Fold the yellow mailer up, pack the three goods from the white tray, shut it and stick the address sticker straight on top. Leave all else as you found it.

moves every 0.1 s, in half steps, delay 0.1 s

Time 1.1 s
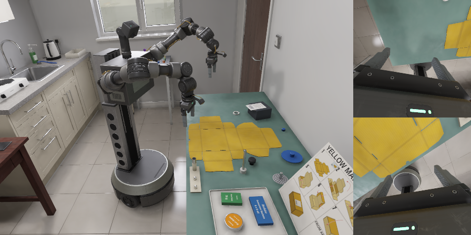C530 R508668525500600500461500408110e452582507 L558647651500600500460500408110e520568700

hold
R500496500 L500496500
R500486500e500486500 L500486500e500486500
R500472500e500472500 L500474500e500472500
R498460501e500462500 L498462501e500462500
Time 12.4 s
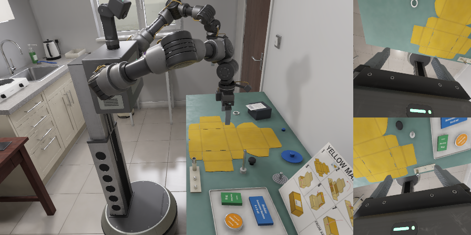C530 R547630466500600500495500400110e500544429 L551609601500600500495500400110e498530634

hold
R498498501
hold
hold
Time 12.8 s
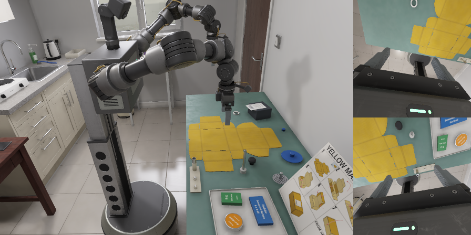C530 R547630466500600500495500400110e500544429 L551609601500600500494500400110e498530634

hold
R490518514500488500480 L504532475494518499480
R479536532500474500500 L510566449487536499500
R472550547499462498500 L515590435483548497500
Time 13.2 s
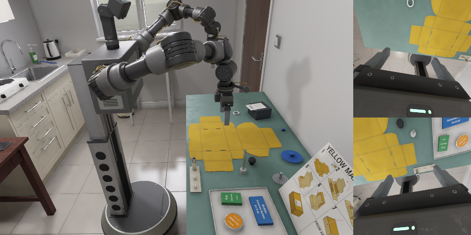C530 R545633469500600500504500400091e501546429 L551616595500600496481496402103e501534634

R470556554499458498500 L518598428482554496500
R465560557500454497500 L514604424481556494500e541562488
R462562557502454499500 L513602419479556491500e539562482
R464562556500454500500 L513602419479558488500
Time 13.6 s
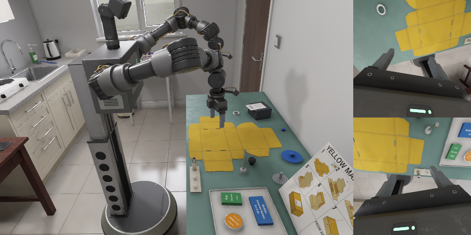C530 R538646481502600500536499407090e506552434 L554638579499598482444485419090e510547631

R464560556499454498500 L515602421480556485500
R465560557499454498500e523528545 L516604422480556485500
R465560557499454498500e522528551 L517602424478554484500
R465560557500454497500e521534554 L516602422479554481500e528594467
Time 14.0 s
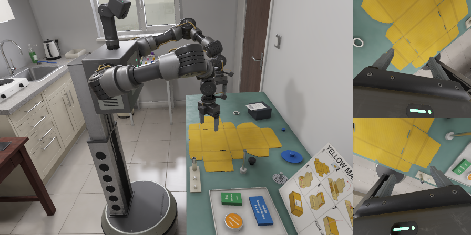C530 R530660494503600499566498425090e511558444 L557660562498595468414482452090e518564624

R464560556500454497500 L514600424479552478500
R464560556499454498500 L514600424480552475500
R463562558499454498500 L514604424480550475500
R465560557499454498500 L513606436483540480500
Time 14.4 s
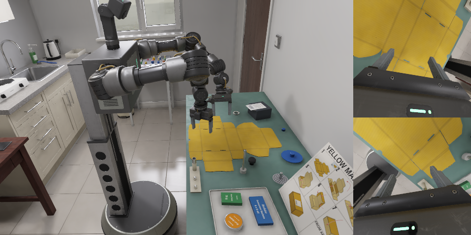C530 R523673506504600500588496452090e515568457 L560682546498589455401492490090e522584614

R465560557499454498500 L510608456488528484500
R465562557498454497500e505542575 L505594477492516489500
R465562554498456497500 L500574490
R473568544499466498500 L500546500
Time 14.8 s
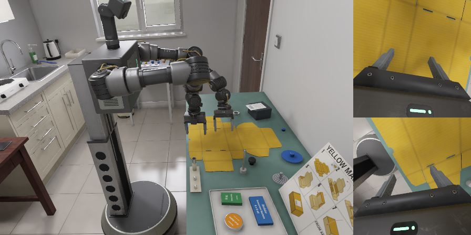C530 R516687518506600500599494485090e517577472 L561702540497586450400499504090e522602605

R481574528499478498500e497582524 L500528500
R491568511500490500500e497576507 L502520499502500499500
R497556502500496500500e496562498 L499522498
R502532499
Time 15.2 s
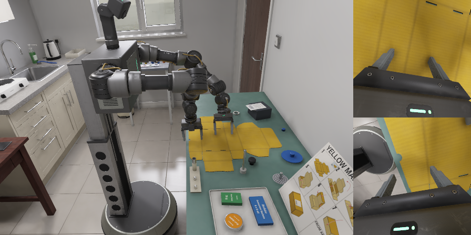C530 R513701522506600500600494496090e516593476 L561705540498586450400500504090e521605604

R504510499
hold
hold
L499522498
hold
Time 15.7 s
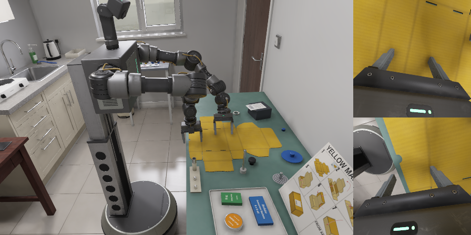C530 R513702522506600500600494496090e516594475 L561705540498586450400500504090e521605604

R507502500
R509502499
hold
hold
hold
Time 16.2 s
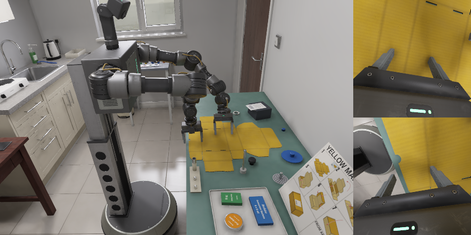C530 R513702522506600500600494496090e516594475 L561705540498586450400500504090e521605604

R510516500 L499524498
R514528500 L499526498
R516524498 L499528498
R516512498e499516491 L499530498
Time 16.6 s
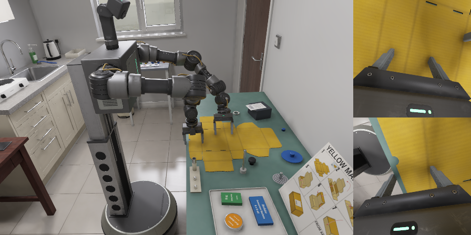C530 R515706522506600500600494496090e515597475 L561705540498586449400500504090e521605604

R524506500e498522487 L494530499
R533504498 L489530498
R529496499501502494500 L487530499
R516488498500502490500
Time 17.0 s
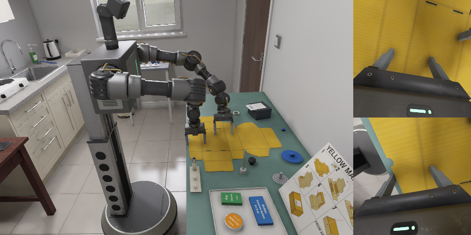C530 R518706522506600500600494496092e515600473 L561705540498586449400500504090e521605605

R504486499
R496494501
R494510499501500502500
R497520500500500507500
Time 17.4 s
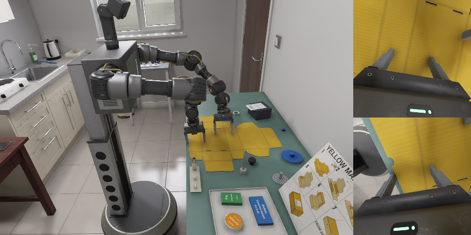C530 R517705522509600500600491495090e515599473 L561705540498586449400500504090e521605605

R504516499
R511508502
R520506500
R526504501
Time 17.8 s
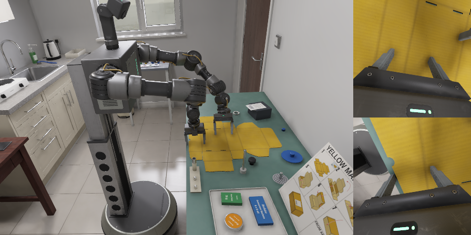C530 R517706522505600500600495496091e515600473 L561705540498586449400500504090e521605605

R522496499500500493500
R519486499500500486500
R519476499500502476500
R518468502501502470500
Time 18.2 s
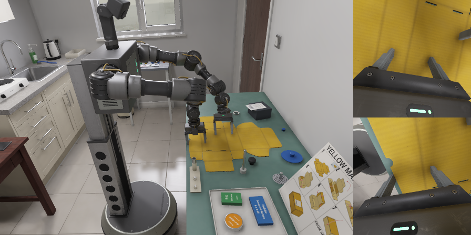C530 R518703522511599499599489496092e515598473 L561705540498586449400500504090e521605605

R520464500501500467500
R523460501500500468500e502466523
R528462502500502480500
R536464502503502490500
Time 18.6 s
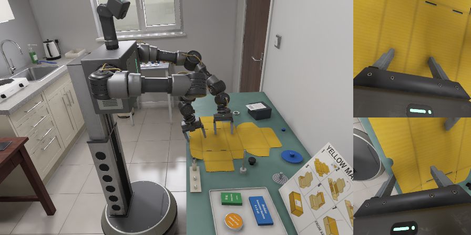C530 R519696522528596499596472497092e516592476 L561705540498586449400500504089e521605605

R543466501513500501500
R549470500519498509500
R555476498522496514500
R562480497524496517500
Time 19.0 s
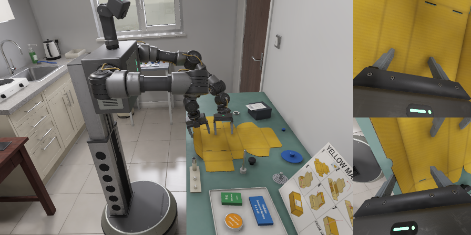C530 R527689522521597510598479496091e517588463 L561705540498586449400500504089e521605605

R566488497527496517500
R569496497527496517500e493512439
R569506497527498510500e491520450
R566514497526498501500e491528460
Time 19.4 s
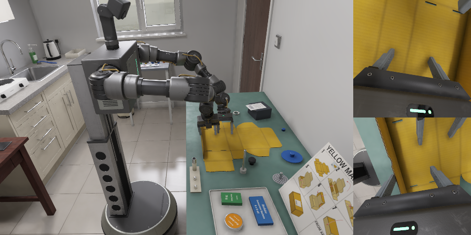C530 R538688521509596528600492496090e516589453 L561705540498586449400500504089e521605605

R559528497516498498500e495530489
R554540496
R539542499
R526540499
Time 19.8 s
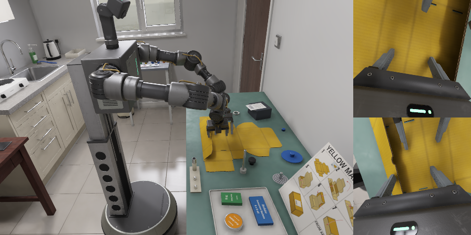C530 R550693520508592537600493496091e515596451 L561705540498586449400500504089e521605605

R520538498
R518540494
hold
R511528495
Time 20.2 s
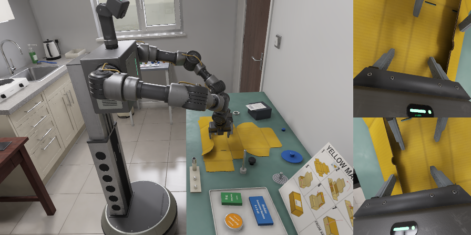C530 R551696521506592538600495496091e515599453 L561705540498586449400500504089e521605604

R499504498
R483476500
R464462501495500493500
R452460502491502494500e503458488
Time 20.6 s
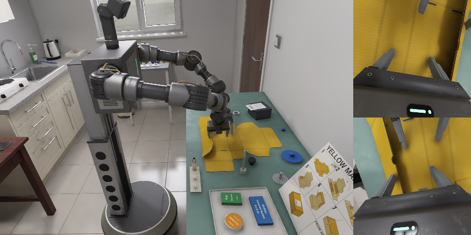C530 R547691520508593536600493496090e515595449 L561705540498586449400500504089e521605605

R448470503485502496500e506458508
R448478500479502495500
R449470494484502494500
R450462484490500493500
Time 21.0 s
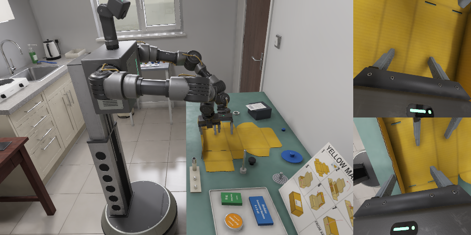C530 R535684521512596525599488495090e516587451 L561705540498586449400500504089e521605605

R441478466495500493500
R432502453499500496500
R427516446502500496500e488508449
R429520445502498496500
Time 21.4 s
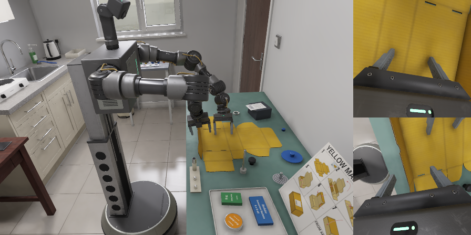C530 R520683512517596523598483495090e514585443 L561705540498586449400500504089e521605605

R430518447502498496500
R427520446502500496500
R436518452
R449516460500500497500
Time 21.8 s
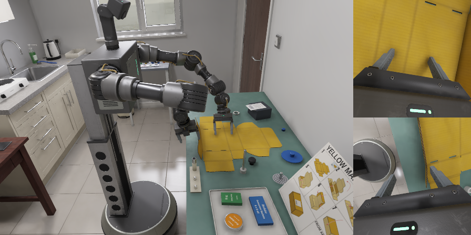C530 R505686501521595525598480495090e510590432 L561705540498586449400500504089e521605605

R471510477
hold
hold
hold
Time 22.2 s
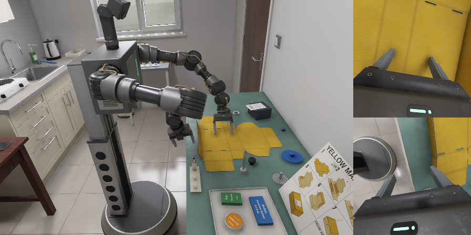C530 R500687498522594525598479495090e509592429 L561705540498586449400500504089e521605605

hold
hold
R503502500
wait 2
R507538493501498502490e487530482
R513570483
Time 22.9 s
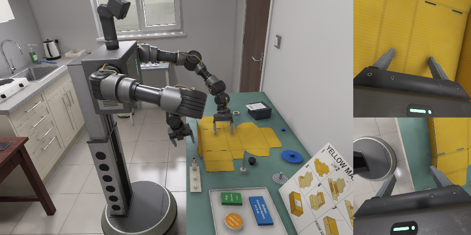C530 R501690498521595525598479496087e508595428 L561705540498586449400500504089e521605605

R523570471
R539554465
R560528470501498504500
R575504481500498510500
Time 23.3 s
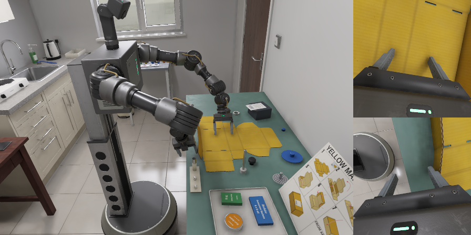C530 R508701491519595525598481497080e502602420 L561705540498586449400500504089e521605605

R578486503500500517500e518462519
R570480529500502524500e532460548
R552482556499502523500
R531486574500500517500
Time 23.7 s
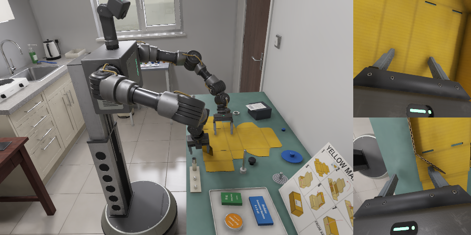C530 R522698496505597526600496496080e508596428 L561705540498586449400500504089e521605605

R504494581
R486500574500500503500
R487502547
hold
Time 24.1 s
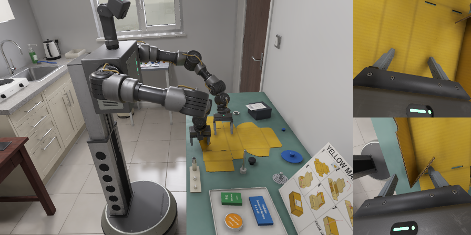C530 R521697511501597525600500496080e512597441 L561705540498586449400500504089e521605605

hold
hold
hold
hold
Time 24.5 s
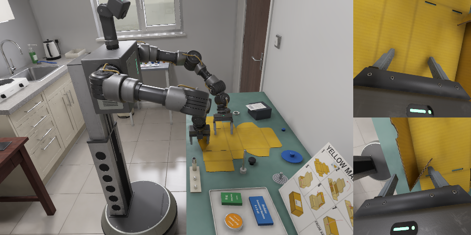C530 R521697511501597526600500496080e512597441 L561705540498586449400500504089e521605605

R500504500
hold
hold
hold
R508502504501500502460
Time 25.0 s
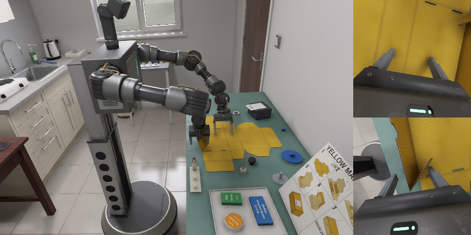C530 R521697511501597526600500496080e512597441 L561705540498586449400500504089e521605605

R513502511501500502460
R514502512500500500460
R512502513500500500460
R512502513500500500460
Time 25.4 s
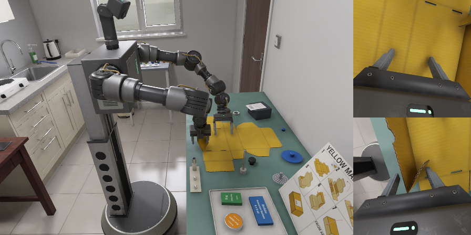C530 R523697512501597526600500496054e513598443 L561705540498586449400500504089e521605605

R514502512500500500460
R514502512500500500467e504494517
R513502511
R503502510
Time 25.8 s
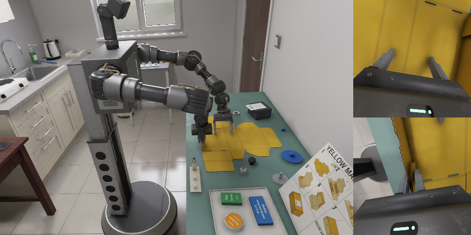C530 R526697515502597525600499496009e514597446 L561705540498586449400500505089e521605605

hold
hold
R503502508501498502540 L494530499
R505502504501498502540 L496528498
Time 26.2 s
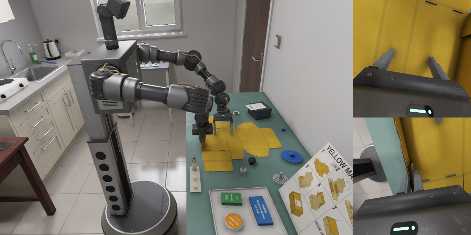C530 R526697515502597525600500495009e514597446 L561705540498586450400500505089e521605605

R512502479501498502540 L497526500
R519502444501500502540 L499524498
R517502407500508503500
R512500386498520504500e474486413
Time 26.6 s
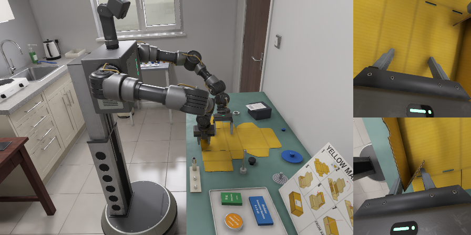C530 R528697504501597526600501493049e511596437 L561705540498586449400500505090e521605605

R516498395496548508500e473486421
R526498420495572513500e479494446
R534502431492584516500
R536506437492584516500
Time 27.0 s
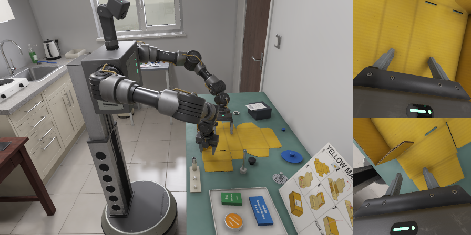C530 R532696485504598521586507449054e506595424 L561705540498586450400500505090e521605605

R536514440492584516500
R536520444492584516500
R539524448493584515500e497520502
R536524450493580515500e500516507
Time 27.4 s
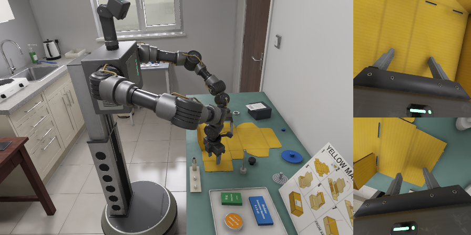C530 R539699472503599513537511408054e505599422 L561705540498586450400500505090e521605605

R531520458494568512500
R524520468494554509500
R517526486496530505500
R510534503500510503500
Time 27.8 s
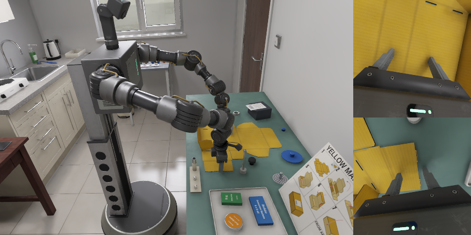C530 R543703465500600508497508400054e505603425 L561705540498586450400500505090e521605605

R504526509
R504514512
R502510520500498500500 L499524496
R504510529 L498524494
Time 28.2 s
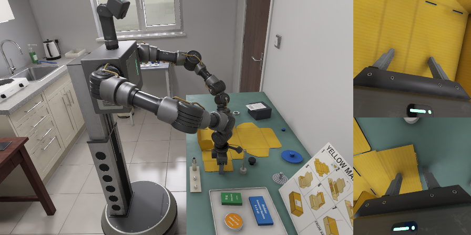C530 R543706467500600507496507400055e506605427 L561705540498586450400500505090e521605604

R504510527
R502508520
R502500513510500500500
R502490513516498501500
